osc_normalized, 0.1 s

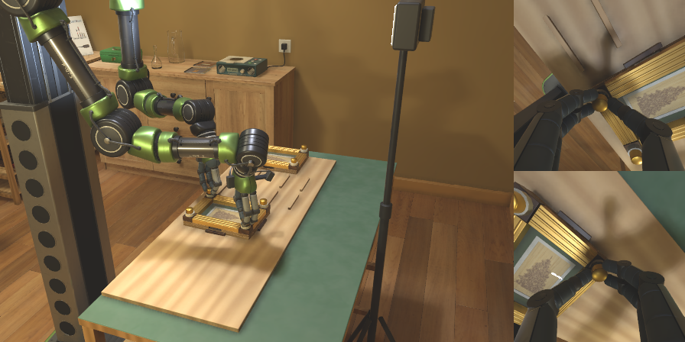R 546 -121 888, 4 -5 -100, 65 -76 6, 13, tips 0 -18 144, 12 12 146, -12 13 146. L 390 29 888, -5 4 -100, 72 -69 -7, 13, tips 0 19 144, 12 -10 145, -12 -13 146. Camera 888 -1212 1572, -25 87 -43, 96 27 -1

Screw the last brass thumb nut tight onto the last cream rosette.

[0.002, -0.002, -0.003, 0.002, 0.001, -0.338, 1.00, 0.000, 0.000, 0.000, 0.000, 0.000, 0.000, 0.000, 0.000, 0.000, 0.000, 0.000, 0.000, 0.007, 0.000, -0.341, 1.00, 0.000, 0.000, 0.000, 0.000, 0.007, 0.004, 0.000, 0.009, 0.005]
